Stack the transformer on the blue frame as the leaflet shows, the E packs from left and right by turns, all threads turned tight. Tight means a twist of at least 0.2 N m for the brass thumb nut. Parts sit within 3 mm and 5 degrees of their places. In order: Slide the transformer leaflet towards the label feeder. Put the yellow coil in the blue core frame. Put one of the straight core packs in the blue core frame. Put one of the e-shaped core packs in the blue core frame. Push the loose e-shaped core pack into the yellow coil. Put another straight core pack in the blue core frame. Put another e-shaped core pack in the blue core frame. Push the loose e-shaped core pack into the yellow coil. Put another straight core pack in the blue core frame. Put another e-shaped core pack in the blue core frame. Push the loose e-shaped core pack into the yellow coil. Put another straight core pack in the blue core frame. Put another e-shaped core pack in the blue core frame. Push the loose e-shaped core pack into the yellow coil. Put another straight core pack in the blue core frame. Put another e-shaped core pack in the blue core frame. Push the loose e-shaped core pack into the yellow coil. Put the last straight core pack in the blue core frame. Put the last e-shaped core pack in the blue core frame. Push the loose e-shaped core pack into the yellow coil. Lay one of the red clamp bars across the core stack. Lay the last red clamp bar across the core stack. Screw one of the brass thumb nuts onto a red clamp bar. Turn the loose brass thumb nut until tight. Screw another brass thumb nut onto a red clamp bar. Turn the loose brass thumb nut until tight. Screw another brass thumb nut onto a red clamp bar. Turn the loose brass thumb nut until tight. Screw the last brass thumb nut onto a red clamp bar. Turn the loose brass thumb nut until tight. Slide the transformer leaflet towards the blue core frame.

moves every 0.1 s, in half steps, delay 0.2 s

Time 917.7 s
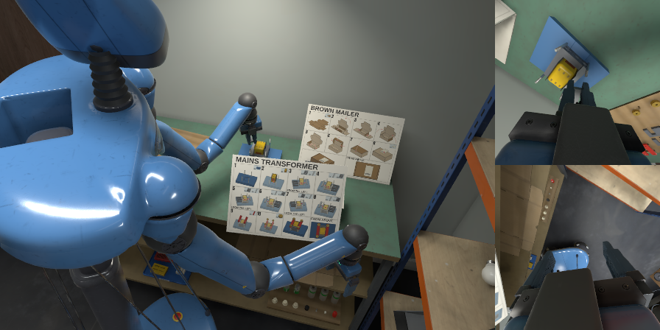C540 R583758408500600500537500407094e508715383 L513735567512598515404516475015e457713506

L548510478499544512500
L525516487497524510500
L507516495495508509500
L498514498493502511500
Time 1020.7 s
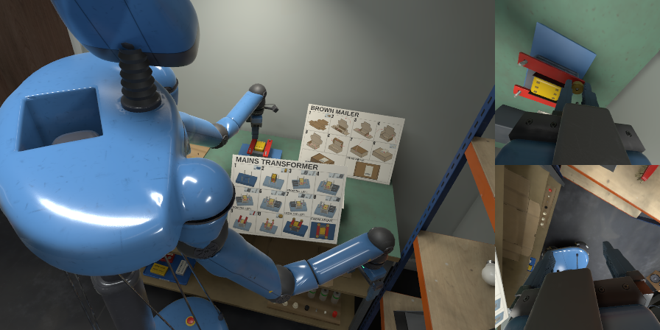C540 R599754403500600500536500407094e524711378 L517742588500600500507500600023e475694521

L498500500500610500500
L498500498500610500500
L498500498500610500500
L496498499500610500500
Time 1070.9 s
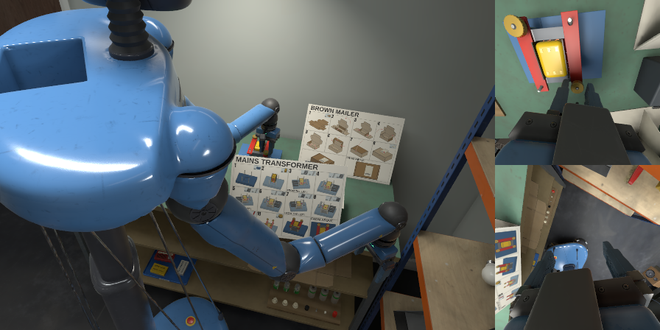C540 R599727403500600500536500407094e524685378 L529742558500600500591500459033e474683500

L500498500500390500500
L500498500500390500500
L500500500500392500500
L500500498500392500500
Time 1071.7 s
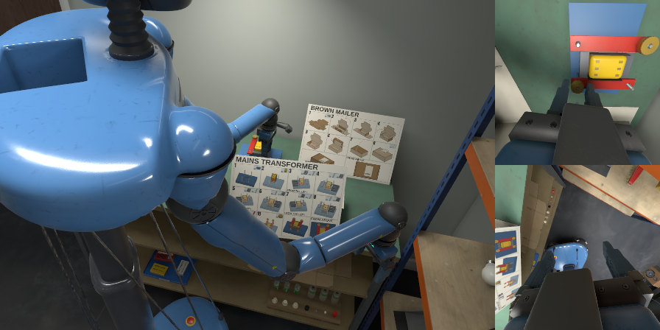C540 R599727403500600500536500407094e524685378 L529742558500600500531500595033e474683500

L498498500500398500500
L500498498500438500500
L500498500500478500500
hold
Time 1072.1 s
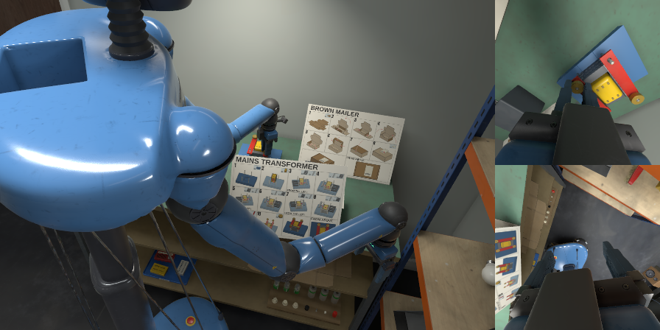C540 R599727403500600500536500407094e524685378 L529742558500600500452500588024e474683500

hold
hold
hold
L500498500500546500500
L500498500500594500500
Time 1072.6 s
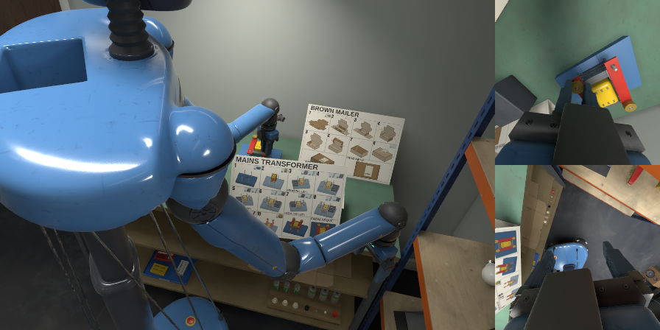C540 R599727403500600500536500407094e524685378 L529742558500600500444500583023e474683500

L500498500500608500500
L500498500500608500500
L500498500500610500500
L500498498500610500500
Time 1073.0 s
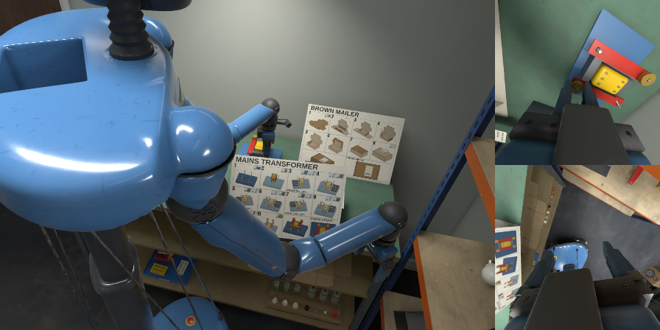C540 R599727403500600500536500407094e524685378 L529742558500600500496500600023e474683500

L500498498500610498500
L500498498500610498500
L500498498500610500500
L500498498500610500500
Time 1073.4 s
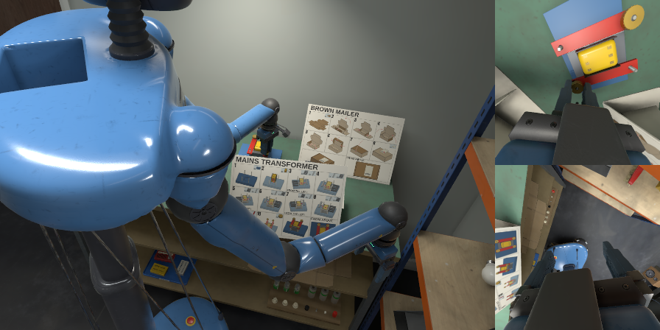C540 R599727403500600500536500407094e524685378 L529742559500600500578500562023e474683500

L500498498500610500500
L500498498500608500500
L498498498500608500500
L498498498500610500500
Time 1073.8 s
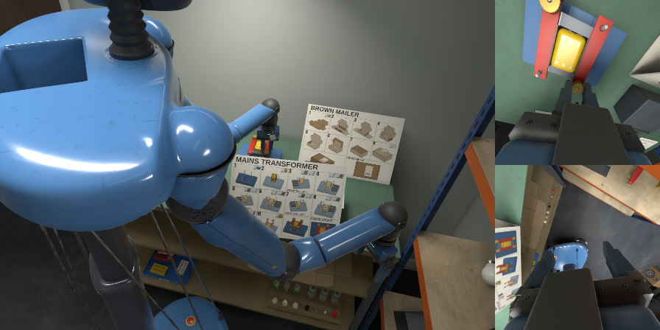C540 R599727403500600500536500407094e524685378 L529742559500600500599500484023e474683500

L498498498500610500500
L498498498500610500500
L498498498500610500500
L498498498500610500500
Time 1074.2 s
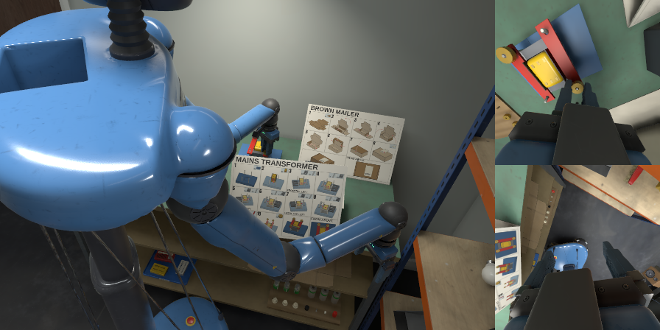C540 R599727403500600500536500407094e524685378 L530742559500600500563500422023e474683500

L498498498500610500500
L500498500500610500500
L500498500500610500500
L500498498500610500500
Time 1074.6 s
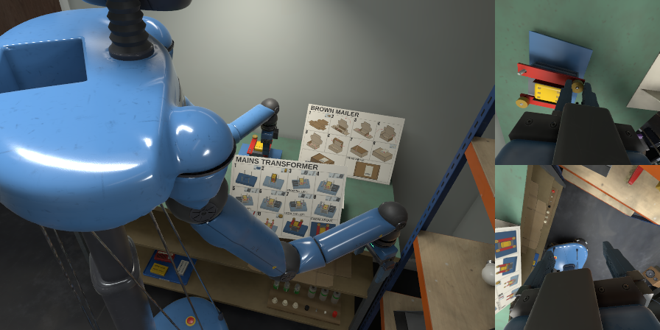C540 R599727403500600500536500407094e524685378 L529742559500600500474500403022e474683500

L500498498500612500500
L500498498500612500500
L500498498500610500500
L498500500500610500510
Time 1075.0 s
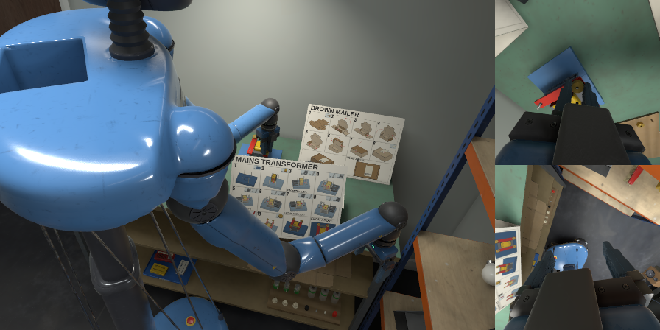C540 R599727403500600500536500407094e524685378 L529742559500600500411500454023e474683500

L498500500500612500500
L500500500500596500500
L500498500500518500500
L500498500502436500500
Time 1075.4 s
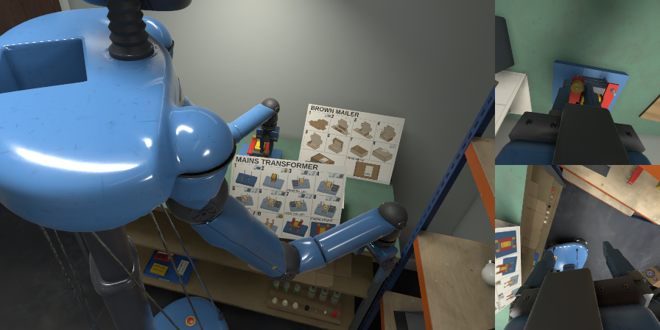C540 R599727402500600500536500407094e524685378 L529742558500600500406500534033e474683500

L498500500502398500500
L498500498500390500500
L500498500500390500500
L500498500500390500500
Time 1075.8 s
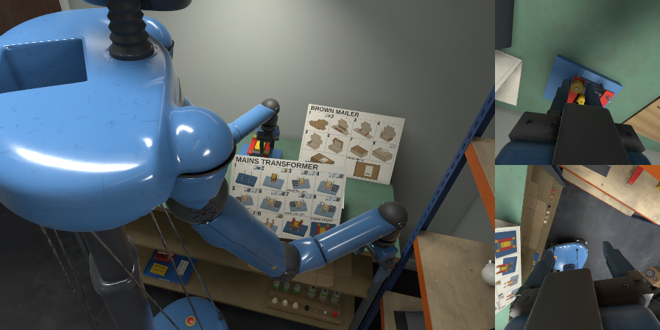C540 R599727403500600500536500407094e524685378 L529742558500600500401500489033e474683500

L500500500500392500500
L500500500500390500500
L500500500500390500500
L500498500500390500500
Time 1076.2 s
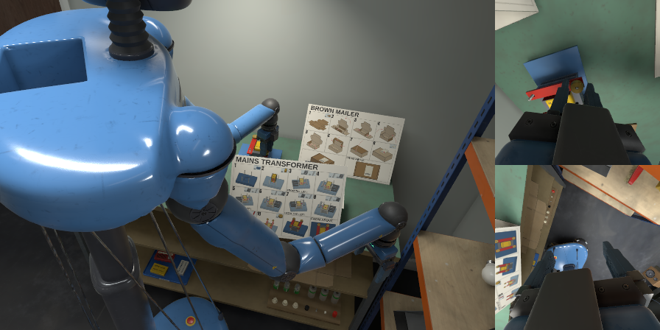C540 R599727403500600500536500407094e524685378 L529742558500600500442500419033e474683500

L500498500500390500500
L498500500500392500500
L498500500500392500500
L500500498500390500500
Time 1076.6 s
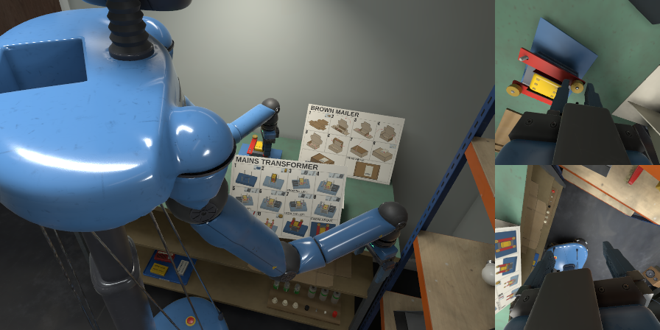C540 R599727403500600500536500407094e524685378 L529742558500600500521500402033e474683500

L500498498500390500500
L500498500500390500500
L500500500500390500500
L500500500500390500500
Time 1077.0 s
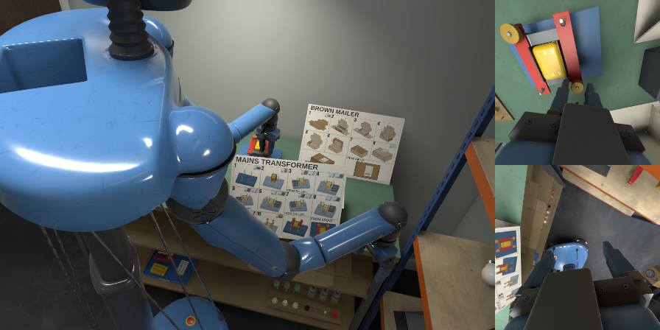C540 R599727403500600500536500407094e524685378 L529742558500600500587500450033e474683500

L500500500500390500500
L500498500500390500500
L500498500500392500500
L500500500500392500500
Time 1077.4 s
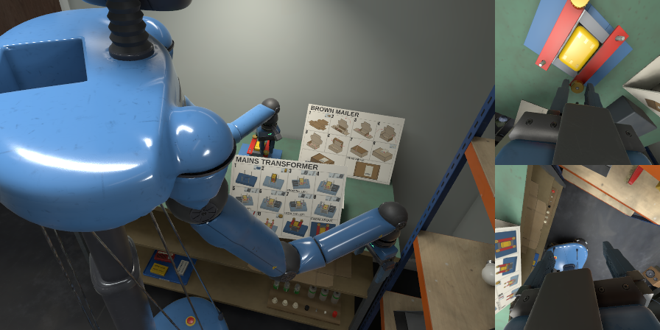C540 R599727403500600500536500407094e524685378 L529742558500600500595500531033e474682501

L498500500502390500500
L498498500502390500467
L500500498500390500500
L500500498500406500500
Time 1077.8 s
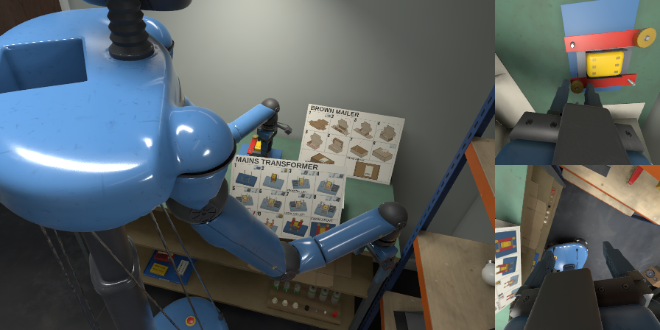C540 R599727403500600500536500407094e524685378 L529742559500600500541500591033e474683500

L500500500500482500500
L500500500500564500500
L500498500500600500500
L500498500500608500500
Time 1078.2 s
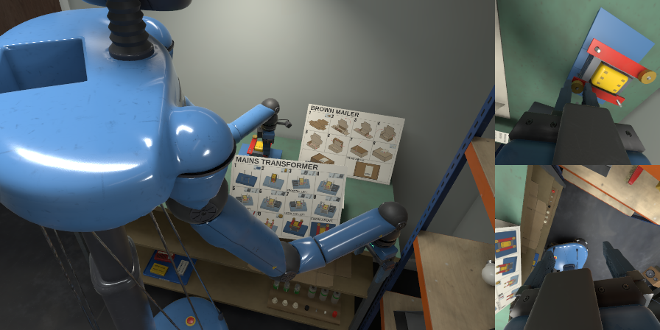C540 R599727403500600500536500407094e524685378 L529742558500600500506500600024e474683500

L500498500500608500500
L500500500500608500500
L500500500500608500500
L498500500498608500500
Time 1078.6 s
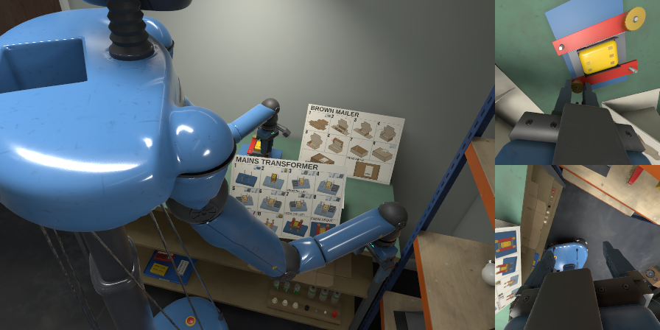C540 R599727403500600500536500407094e524685378 L529742558500600500576500564024e474683500

L498500500498608500500
L500500498500610500500
L500498498500610500500
L498498498500608500500
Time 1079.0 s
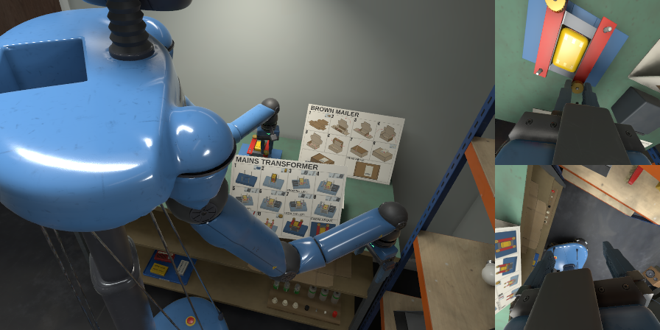C540 R599727403500600500536500407094e524685378 L529742559500600500599500489024e474682501

L500498500500608500500
L500500500500610500500
L500500500500608500500
L500500500500608500500
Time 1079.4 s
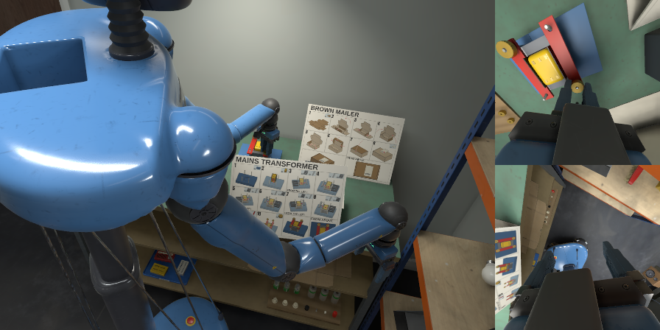C540 R599727403500600500536500407094e524685378 L529742558500600500559500419024e474683500

L500500500500608500500
L500498500500610500500
L498498500500608500500
L498500500500608500500
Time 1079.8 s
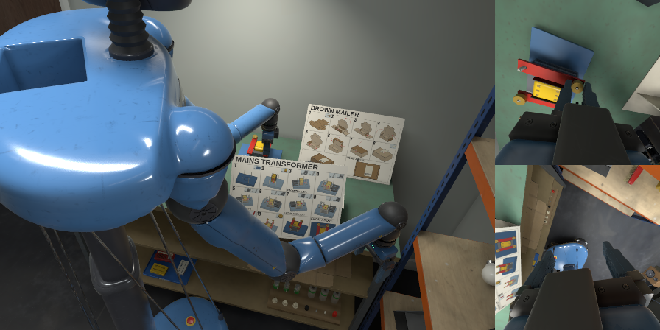C540 R599727403500600500536500407094e524685378 L529742558500600500482500402024e474683500

L500500500500608500500
L500500498500610500500
L500500498500608500500
L498500500498600500500
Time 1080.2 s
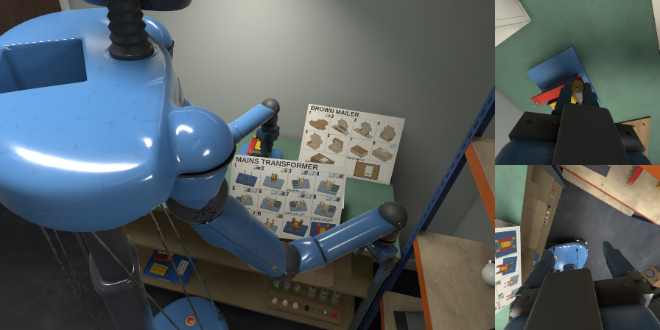C540 R599727403500600500536500407094e524685378 L529742559500600500416500446023e474683500

L498500500500562500500
L500498500500522500500
hold
hold
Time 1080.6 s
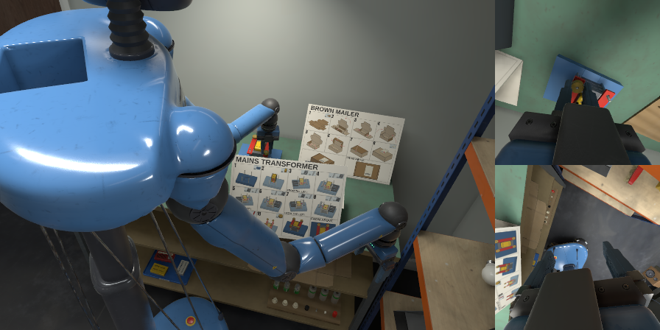C540 R599727403500600500536500407094e524685378 L529742559500600500400500501023e474683500

L500498498500530500500
L500498498500558500500
L498498500500566500500
L498498500500562500500
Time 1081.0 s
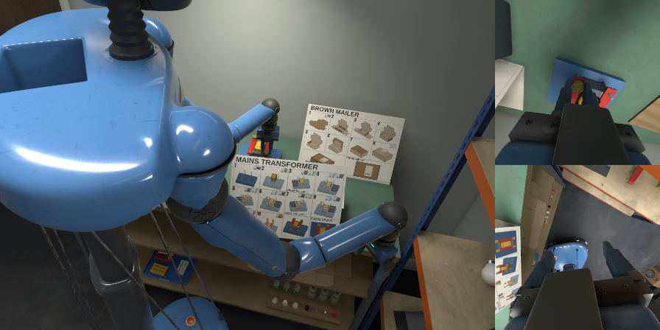C540 R599727403500600500536500407094e524685378 L529742558500600500401500510023e474683500

L500500500500538500500
hold
hold
L498500500500502500510
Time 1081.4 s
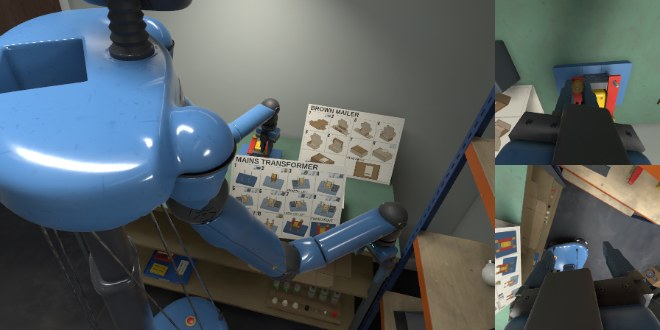C540 R599727402500600500536500407094e524684378 L529742558500600500412500548022e474683500

hold
hold
hold
hold
hold
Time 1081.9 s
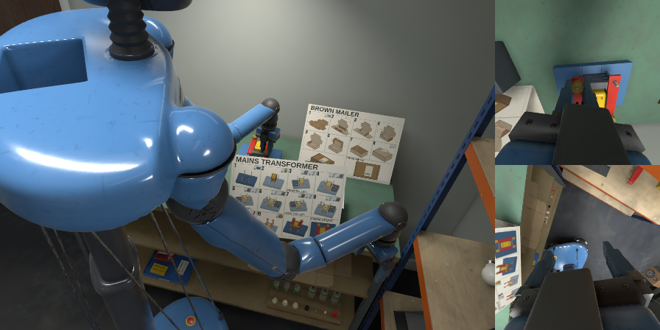C540 R599727402500600500536500407094e524685378 L529742558500600500413500549029e474683500

L500494500
L496474500500498500500
L486454502500490500500
L453466510500468500503
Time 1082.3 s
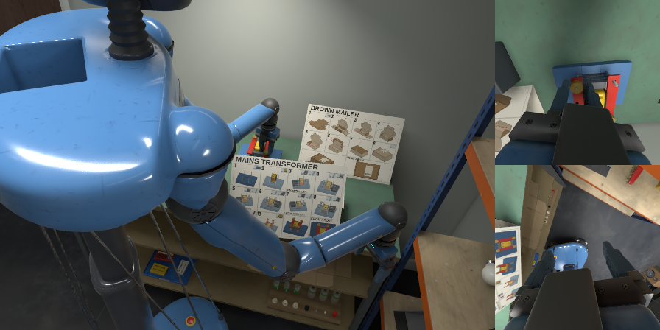C540 R599727403500600500536500407094e524685378 L529742559500600500413500550032e474683500

L418488520500446500500
L398504527500432500500
L393512527500426500500
L392516521500426500500
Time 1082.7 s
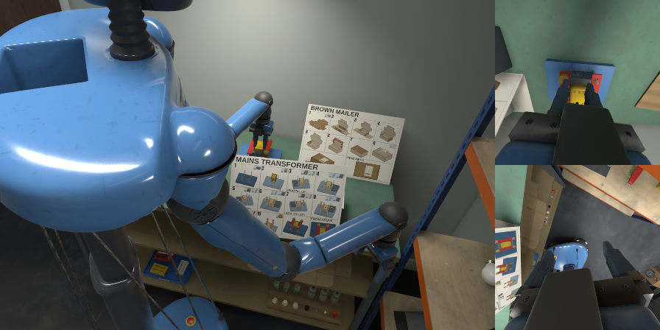C540 R599727402500600500536500407094e524685378 L519735561500600500404500528032e469686499

L391516515500426502500
L392514509500426502500
L393514501500426500500
L392514491500426500500
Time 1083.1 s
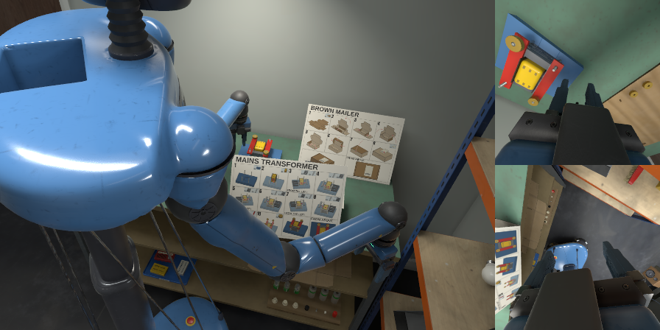C540 R599727403500600500536500407094e524685378 L498738566501600500402501479035e457690496

L393516485500426502500
L394516477500426502500
L394514471500426500500
L397514466498428500500
